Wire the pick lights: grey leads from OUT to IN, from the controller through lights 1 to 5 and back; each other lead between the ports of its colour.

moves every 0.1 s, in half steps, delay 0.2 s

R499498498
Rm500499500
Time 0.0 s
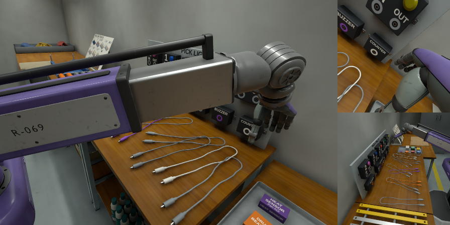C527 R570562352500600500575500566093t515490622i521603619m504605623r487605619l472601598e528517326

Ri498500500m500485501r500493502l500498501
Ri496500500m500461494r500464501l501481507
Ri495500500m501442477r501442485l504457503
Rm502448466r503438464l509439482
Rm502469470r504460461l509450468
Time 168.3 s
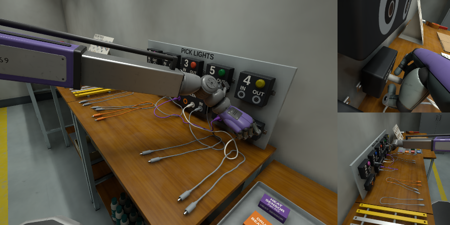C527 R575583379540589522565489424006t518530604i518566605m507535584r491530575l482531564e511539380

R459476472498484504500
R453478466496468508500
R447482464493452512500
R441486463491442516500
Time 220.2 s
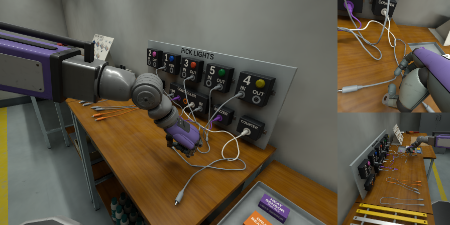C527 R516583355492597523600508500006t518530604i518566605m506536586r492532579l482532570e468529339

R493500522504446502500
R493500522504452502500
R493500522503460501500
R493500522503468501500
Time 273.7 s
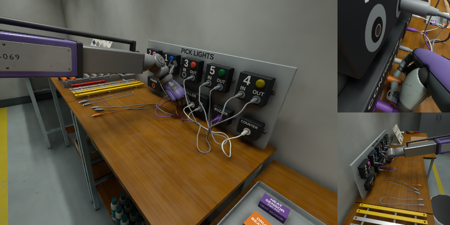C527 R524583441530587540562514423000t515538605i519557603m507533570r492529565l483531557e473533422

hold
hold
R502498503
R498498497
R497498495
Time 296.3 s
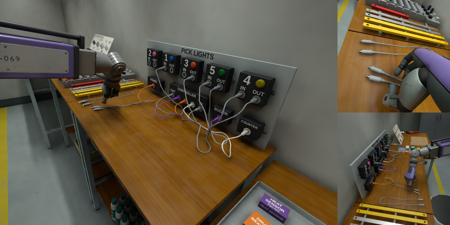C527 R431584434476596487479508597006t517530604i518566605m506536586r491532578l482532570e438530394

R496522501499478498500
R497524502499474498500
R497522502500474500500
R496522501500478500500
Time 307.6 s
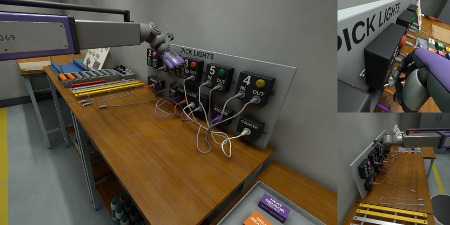C527 R519552446532591526564500423000t506540603i520555603m507532569r492529563l483531556e468508431

R478498478506500494500t516523481i505480481l501500501
R477498477506500494500t514519485i504483485m500500499r500500498l501500499
R480498477504500495500t513516488i503486488m500499498
R486500483t511512491i502488491m500499499
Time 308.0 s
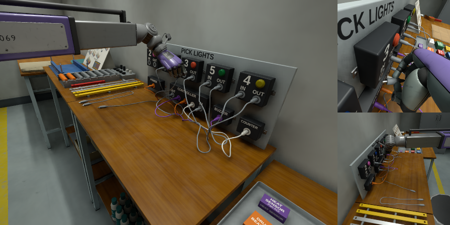C527 R516552443534589529564500423000t510539604i520556604m507532569r492529563l483531556e463509427

hold
R498498497m500501501l500500501
hold
hold
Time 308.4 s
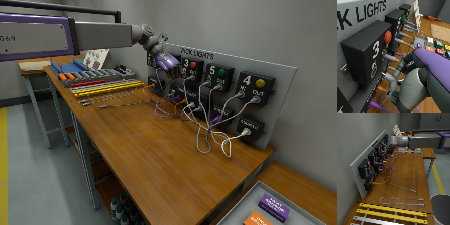C527 R514552441535589529564500423000t517537605i520557604m507532568r492529562l483531555e461509425

R504502499497500507500t502513491r499500500l501500502
R508508504495500511500
R512506507494500509500
R511502505
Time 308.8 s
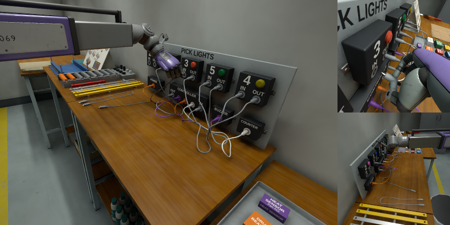C527 R515553441532591528564501423000t517537605i520557603m507532569r492529563l483531556e463509426

R509498503
R508498504
R505496504t501513491r500500499
R504494502
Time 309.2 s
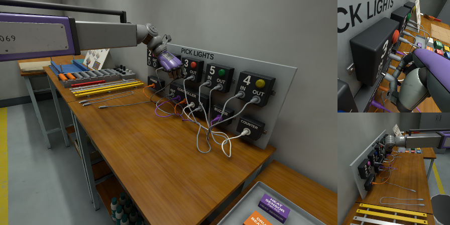C527 R516554443531592526564500423000t517537605i520557603m507532569r492529564l483531556e466509429

R503490501
R503490501
R502490499t502516489i502486490
Rt503518486i503483487
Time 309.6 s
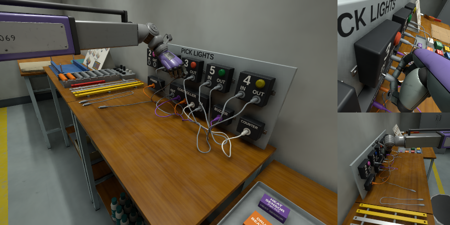C527 R517553443531592526564500423000t515537605i520557603m507532569r492528564l483531556e466508429

Rt504521484i504481485
Rt504520485
Rt502516489i503485489m500500499r500500498l501500499
Rt502513491i503488491l501500500
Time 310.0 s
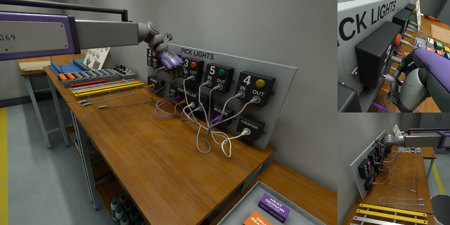C527 R517552444531592526564500423000t515537605i519557604m507532569r492529564l483531556e466508429

Rr500500499
Rt502515489i503485489m500500501
Rt502513491i503487491
hold
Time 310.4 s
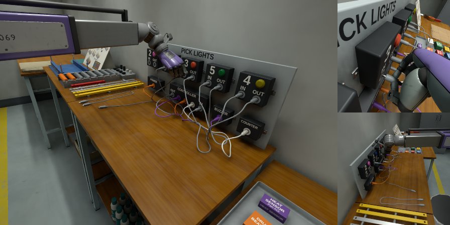C527 R517552444531592526564500423000t514537605i519557604m507532569r492528563l483530555e466508429

Rt502515489i503485489l501500501
Rm500500499
Rt501512491i503487491
R499496498t502516488i503484488
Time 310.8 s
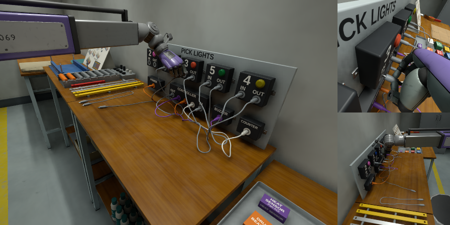C527 R517552444531591526564500423000t514537604i519557604m507532570r492528563l483530556e466508429

R500492500t503519486i504482485
R501492502t504521483i505480482m500500501
Rt504523481i505478480
R501496502t505525478i506476477
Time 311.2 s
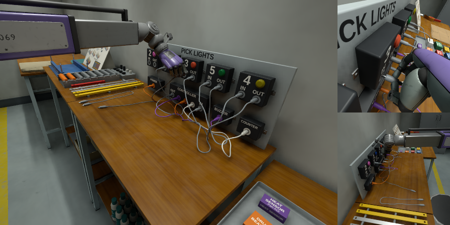C527 R517551444531592526564500423000t513538604i519557604m507532569r492528563l483530556e466507429

Rt505525479
hold
hold
hold
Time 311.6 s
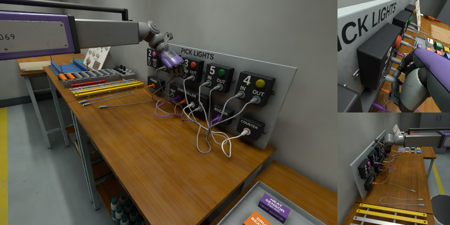C527 R518551444531592526564500423000t513538604i519557604m507532570r492528563l483530556e467507430

hold
R503498501
R505498504
R508500509
R511500512
R511500512
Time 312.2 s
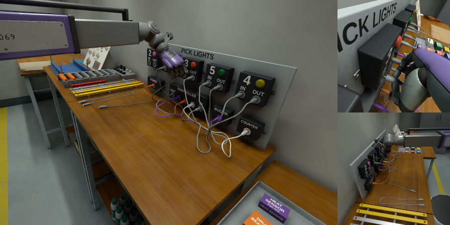C527 R518551444531592526564500423000t512538604i519557604m507532570r492528563l483530556e467507430

R509500510
hold
hold
hold
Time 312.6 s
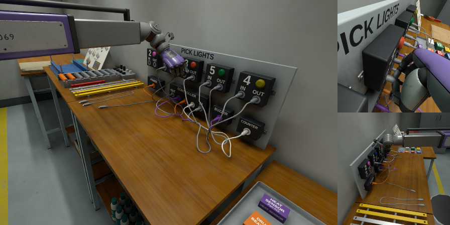C527 R519551445531591526564500423000t511539604i519558604m507532570r492528563l483530556e468507432

Rt506523480i506475476
hold
hold
R500498500
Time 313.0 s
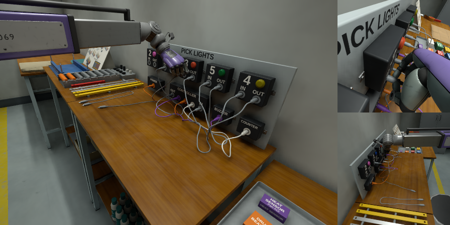C527 R519551445531591526564500423000t511539604i519558604m507532570r492528563l483530556e468507432

R498496497
R497496495500498500500
R496496493
hold
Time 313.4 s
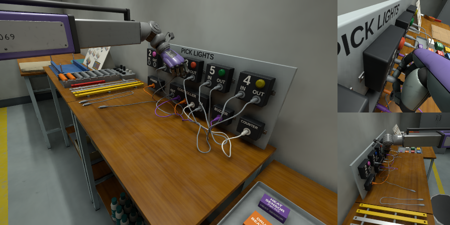C527 R519551445531591526564500423000t511539604i519558604m507532570r492528563l483530556e468507431

hold
hold
hold
hold
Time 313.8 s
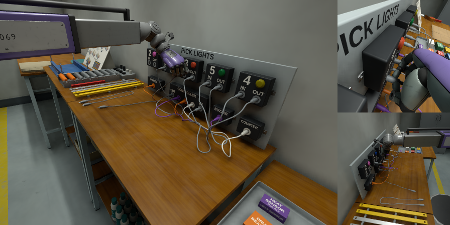C527 R519551445531591526564500423000t511539604i520558604m507532570r492528563l483530556e468507430

hold
R502498503
R507500507
R511500512
R512502514
R512502514
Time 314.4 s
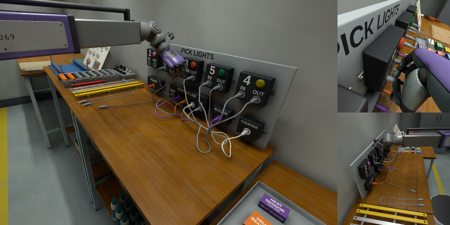C527 R519551445531591526564500423000t510539604i519558604m507532570r492528563l483530556e469507431

R512502514t512524479i506476477
hold
hold
hold
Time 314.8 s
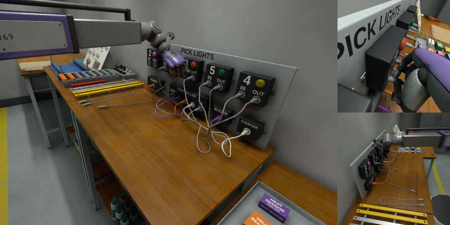C527 R520551446531591526564500423000t510539603i519558604m507532570r492528563l483530556e469507432

R504500502
R499496496
R497496495
hold
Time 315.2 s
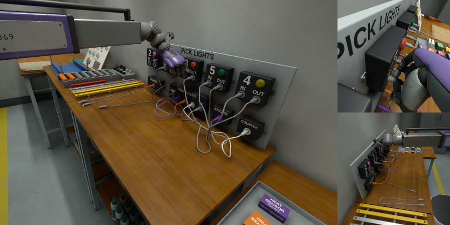C527 R519551446531591526564500423000t511539604i519558604m507532570r492528563l483530556e468507431

R499496496
hold
hold
hold
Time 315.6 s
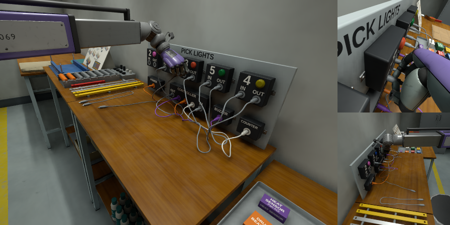C527 R519551446531591526564500423000t512539604i519558604m507532570r492528563l483530556e468507431

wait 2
R497496495
hold
R497494495
R498494494
hold
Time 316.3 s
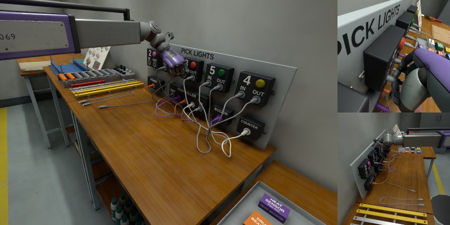C527 R519551445531591526564500423000t513539604i519558604m507532570r492528563l483530556e468507431

hold
R501496497
R500496500t506520484i504480484l500500501
Rt502508496i501492496
Rt500499500i500501500r501500500l501500500
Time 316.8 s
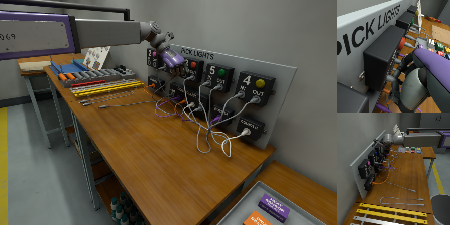C527 R519551445531592526564500423000t513539604i519558604m507532570r492528563l483530556e468507431

R502498499r501500500l501500500
Rt500499500i500501500r499500500
Rt501499500i500501500r499500500
Rt501496500i500503500
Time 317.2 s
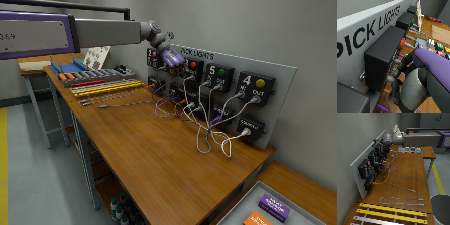C527 R519551446531591526564500423000t512538604i519559605m507532570r493528564l483530556e468507431

Rt501492500i499507501m500501505r500500503l500500505
Rt503492500i499507500m499502510r499501506
Rt504496500i499504500m499502511l500501510
Ri499500500m499503510r499502509l500501506
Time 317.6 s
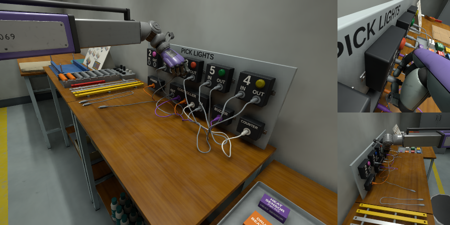C527 R519551446531591526564500423001t513532604i519564605m507533572r492528566l483530558e468507431

Ri500499500m500501503
R497496495m500501503r500502506l500501502
R487488487m500501503l500501506
R474480476500498500500l500501506
